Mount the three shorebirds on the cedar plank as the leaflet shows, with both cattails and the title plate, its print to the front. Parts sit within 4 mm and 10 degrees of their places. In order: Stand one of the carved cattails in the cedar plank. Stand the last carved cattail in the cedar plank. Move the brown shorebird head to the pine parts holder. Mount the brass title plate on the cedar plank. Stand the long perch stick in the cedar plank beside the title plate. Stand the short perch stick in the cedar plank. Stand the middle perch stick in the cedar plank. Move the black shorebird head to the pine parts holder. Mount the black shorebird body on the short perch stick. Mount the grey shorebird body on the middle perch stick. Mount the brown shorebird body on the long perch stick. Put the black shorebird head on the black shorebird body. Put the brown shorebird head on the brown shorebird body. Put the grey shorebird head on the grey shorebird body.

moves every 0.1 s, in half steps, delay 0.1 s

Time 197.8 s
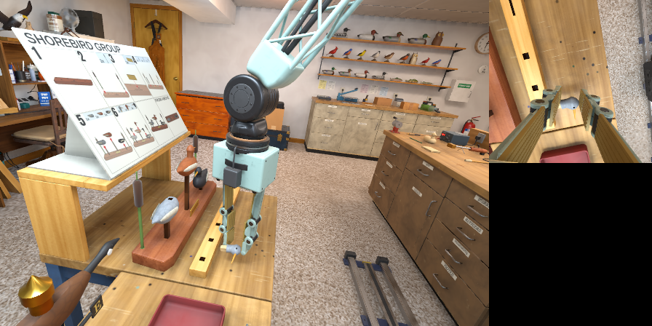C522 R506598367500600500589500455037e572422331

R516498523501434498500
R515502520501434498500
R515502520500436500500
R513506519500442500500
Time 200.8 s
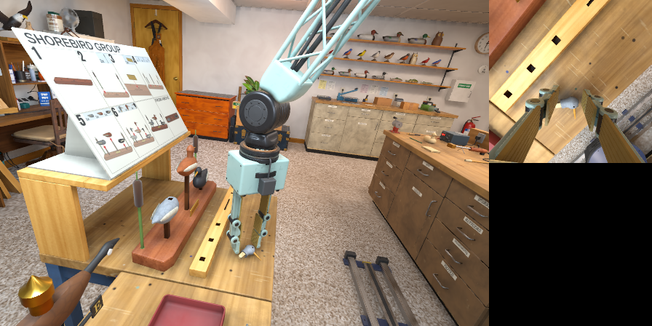C522 R512604375498600501590502543048e574425337

R504478501476520503500
R504490501465528507500
R506490499456536511500
R508488503450540511497
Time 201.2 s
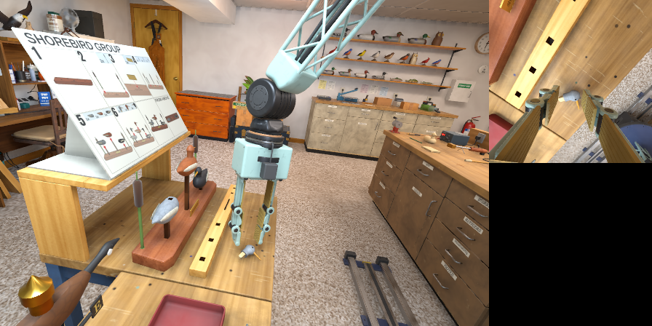C522 R513599375493598483596511526048e579424344

R508490503448542512500
R509492501445544512494
R509490501445544515500
R509490504445544515496
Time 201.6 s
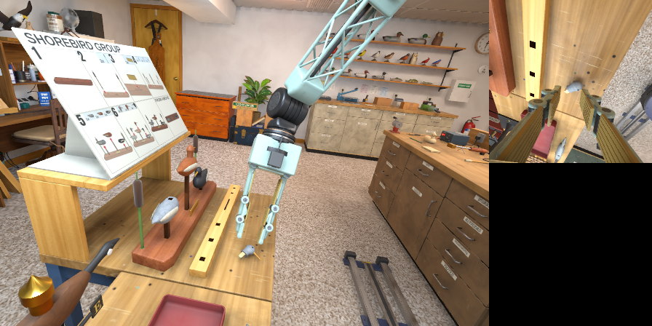C522 R515597375476586454597521488042e587431361

R509490504446544514500
R510492502446544514500
R510492502446544514500
R511492505449540513500
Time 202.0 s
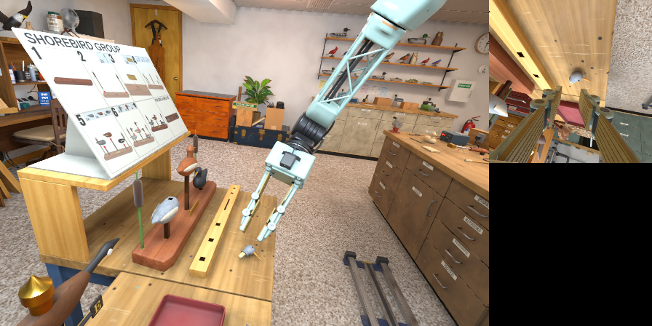C522 R517595375451562438585516450038e597441377

R509496504455536512500
R508500503462530512500
R506504502471524509500
R503504502481516506500
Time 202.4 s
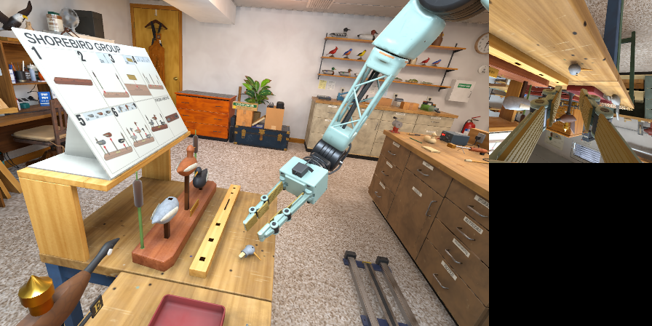C522 R519594376430538439567502426038e604454390

hold
hold
hold
R493516495500502500500
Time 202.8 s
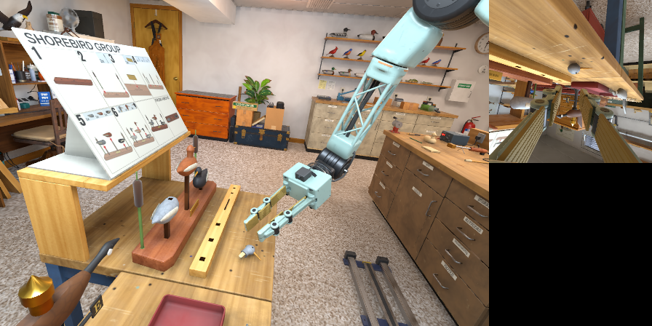C522 R519594376428534439565500424038e605456391

R489534492
R487540491500502500500
R490536490500502500500
R491530491
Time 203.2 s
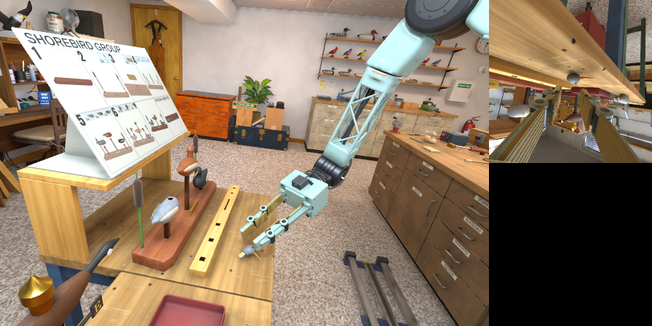C522 R516602374427534440564500423038e602462391

R491528491500502500462
R495518497
R498506499
hold
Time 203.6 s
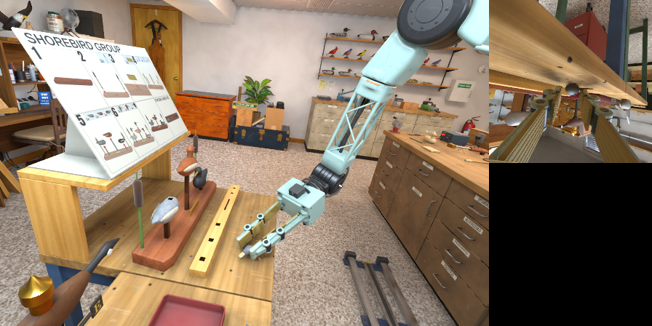C522 R515606373427534441563500423031e600466391

hold
hold
R500496500
R497482500504496501500
R493464500510490502500
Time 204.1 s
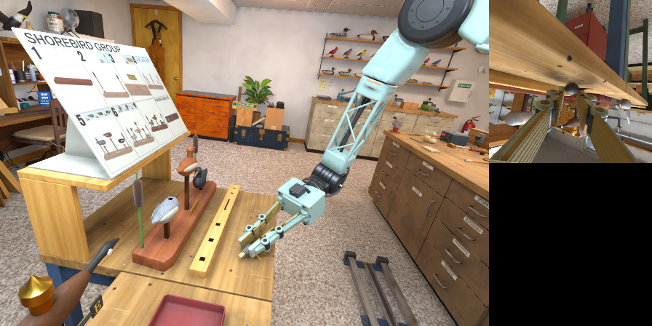C522 R515605373427534441563500422025e600465391

R486460500519480504500
R476464500528472505500
R463462504536464508500
R456458501544458511500
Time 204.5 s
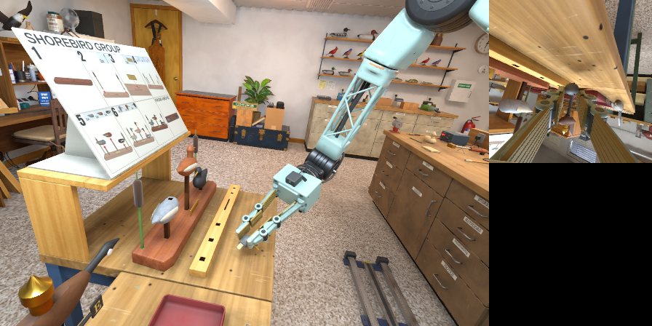C522 R512598373434540437573513433025e599457387

R452456503548456512500
R450456502550456513500
R447456502547458513500
R447458502548458512500
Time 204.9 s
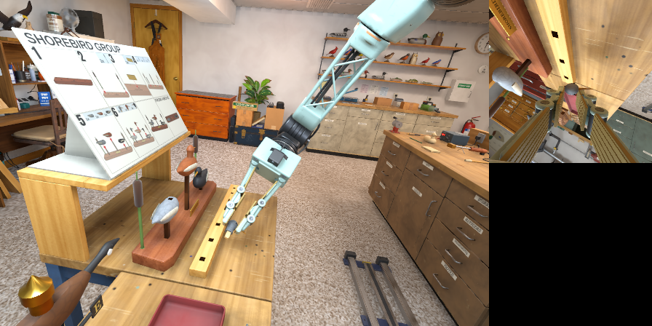C522 R500587374454560434588540475025e590444373

R447458502550456513500
R447458502550456513500
R446460504550456513500
R446462504550456513500
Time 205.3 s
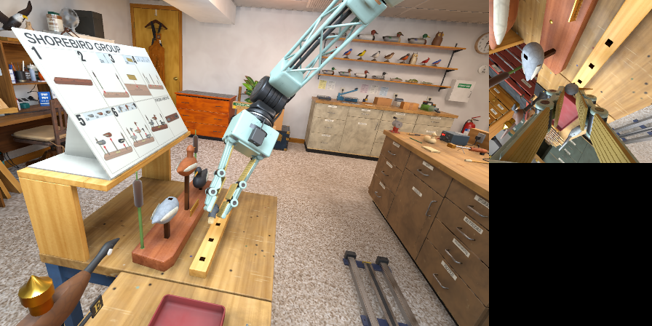C522 R490579375467576444585549516025e584437363

R443462504550456513500
R443464504550456513500
R442466506550456513500
R444470507548458515500
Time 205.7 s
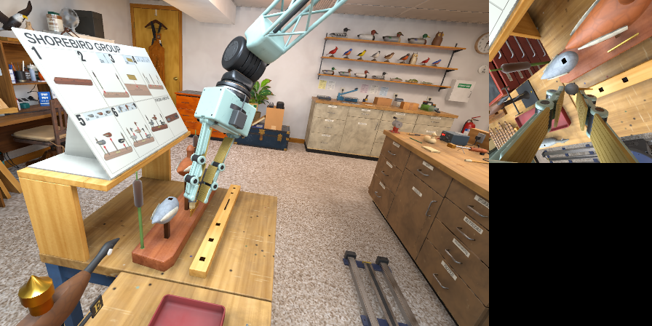C522 R476569376476591467563541566025e577428345

R447480509544462514500
R454490509539466510500
R467504509530474509500
R481514509524482507500
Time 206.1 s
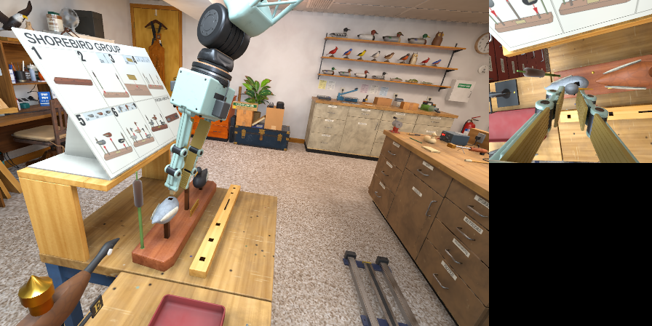C522 R466565378475596486540524588025e574424337

hold
R500506500503498502500
hold
hold
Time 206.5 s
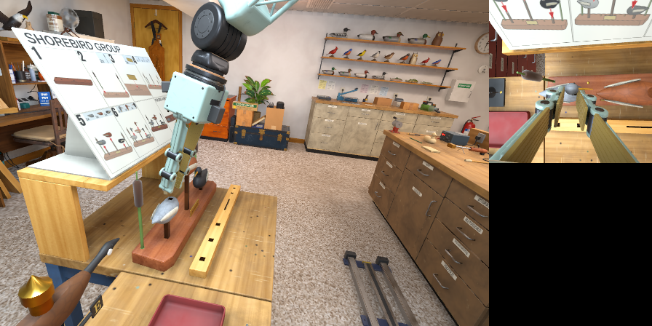C522 R464567379472596494531515594025e574423334

hold
hold
R509508501498498499500
R513514502497498498500
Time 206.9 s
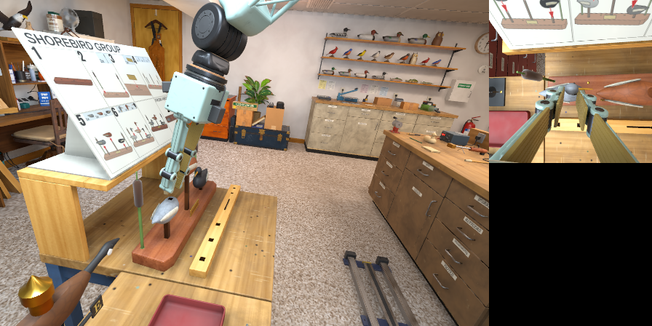C522 R464567379472596494531515594025e574423334

R509516504497498498500
R503512502
R500510500
R500510497
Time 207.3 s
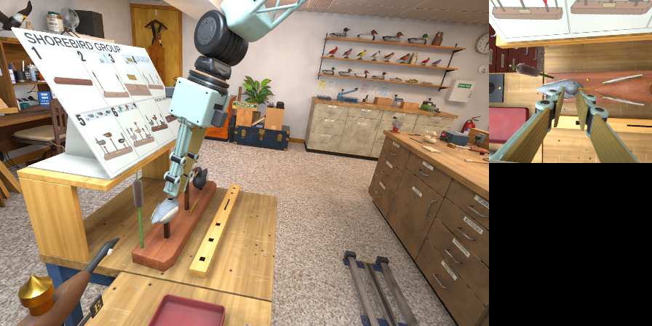C522 R466570380474596491530517594025e573425336

hold
hold
hold
hold
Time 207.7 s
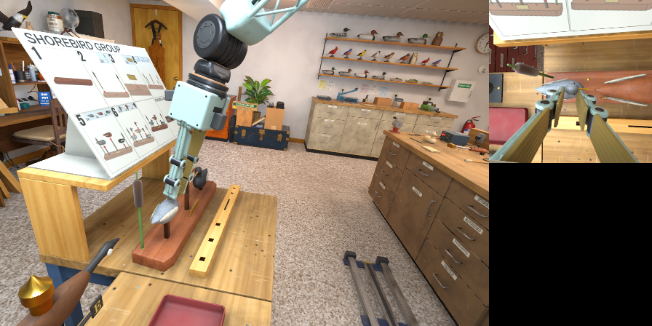C522 R466571379474596492530516594025e573425336

R499504494503500500500
R498506489506500499500
R498506486506500499500
R499506487506500499500
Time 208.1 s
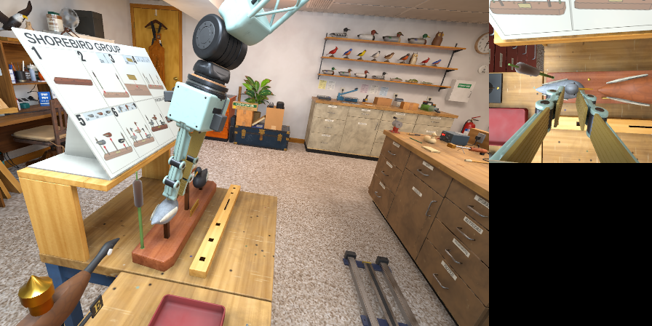C522 R465572378474596493530515594025e573425335

R500504497
R500504503498500499500
R501504508496500499500
R501504508494500501500
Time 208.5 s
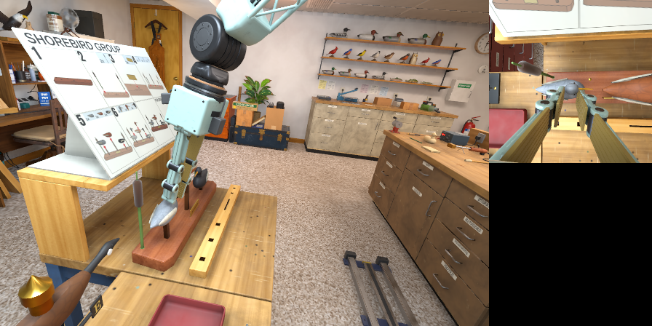C522 R465573377474597495531513594025e572425333

R501502508496500502500
R501504508
R502502504499500502500
R500500500500500500519
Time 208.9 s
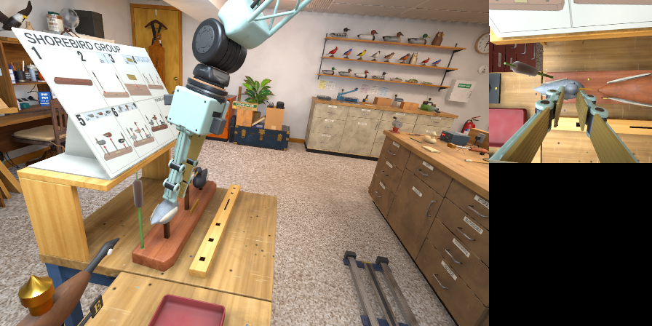C522 R466573379474596493530515594025e572426336

hold
hold
hold
hold
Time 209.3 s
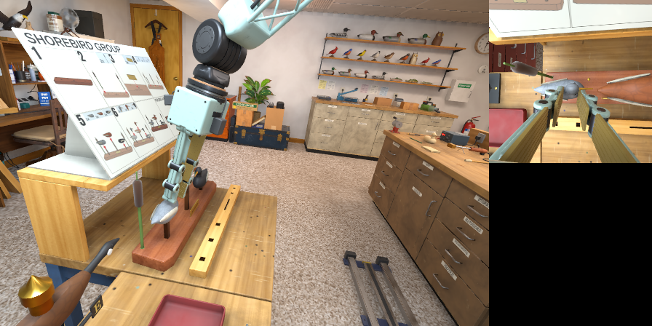C522 R466573379474596493530515594042e572426336

hold
R502496501
R506478502
R515458503
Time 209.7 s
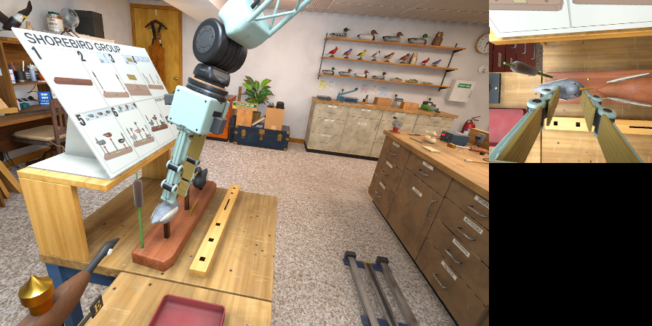C522 R466573379474596493530515594044e572426336

R529446501
R538444498
R557444491498500499500
R571440489
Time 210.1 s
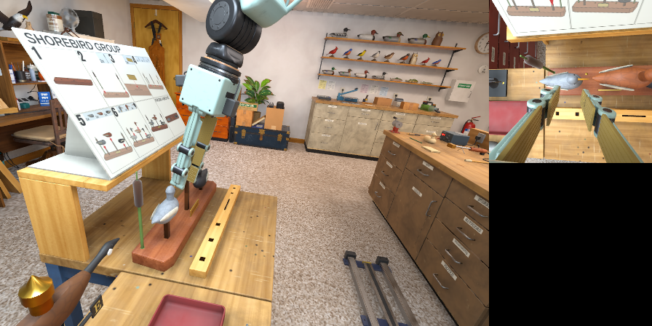C522 R473561379473596493530515594044e579417334

R580438488
R580442488
R569454490
R550464491
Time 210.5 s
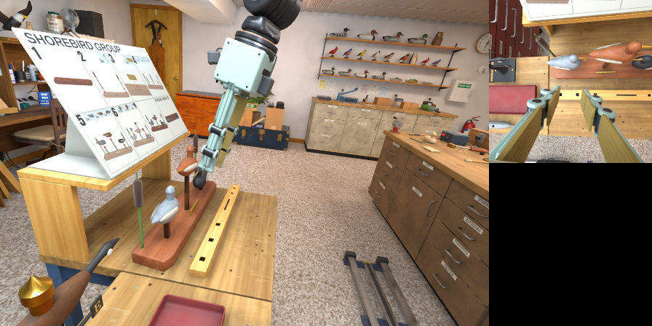C522 R492547376472596493531516594044e595397329

R525482496
hold
hold
hold
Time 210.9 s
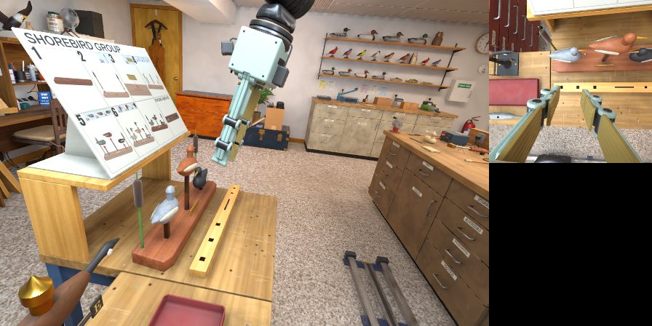C522 R495545375473596493531516594044e597394328

hold
hold
hold
hold
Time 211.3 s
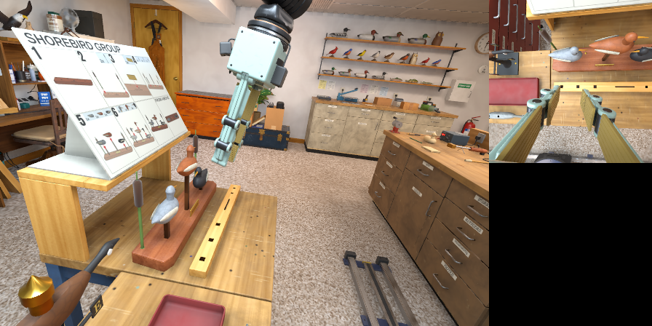C522 R495545375474596492531516594044e597395329

hold
hold
hold
hold
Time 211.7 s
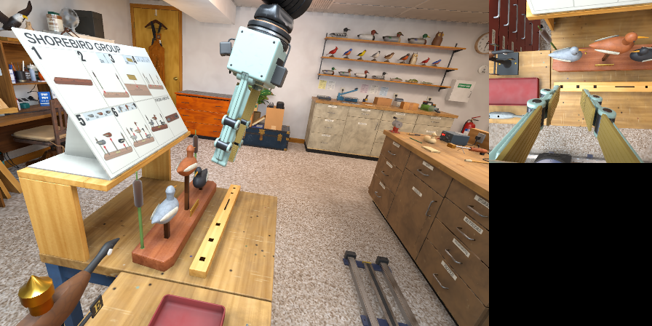C522 R495545375474596492531516594044e597395329

hold
hold
hold
hold
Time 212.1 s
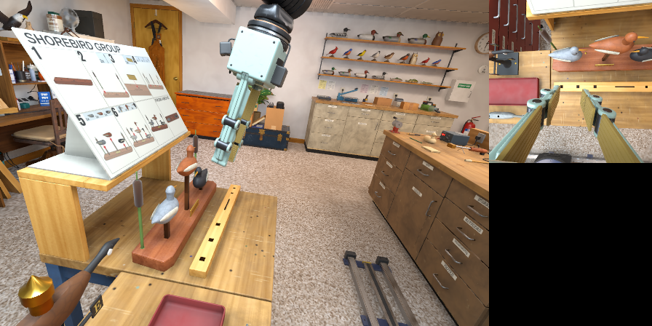C522 R495545375474596492531516594044e597395329

done
